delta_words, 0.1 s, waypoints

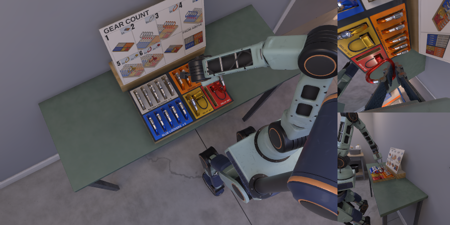R 175 998 513, 28 86 42, -40 -29 87, 10. Base. Camera 1143, 0 95 32, 100 0 0

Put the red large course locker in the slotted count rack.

R left 22 down 28 near 37 tipaway 10 cw 3 tipright 13 close 10 B500500500
